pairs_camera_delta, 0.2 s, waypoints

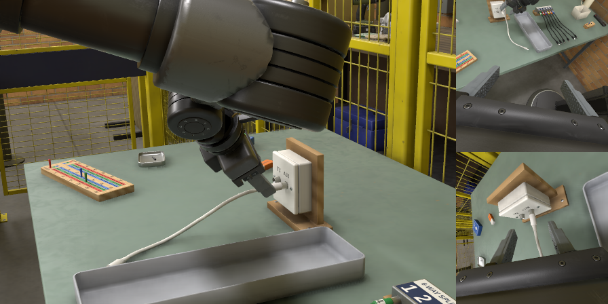R 50 34 981, 45 47 76, 31 72 -62, 56. L -529 -149 894, 79 61 -6, -29 28 -91, 110. Camera 419, -4 -96 -28

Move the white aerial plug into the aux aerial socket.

R: position x=-14 y=-20 z=-25 rotation rx=-0.5 ry=+0.1 rz=-0.2 grip=+3 | L: position x=+0 y=+0 z=+0
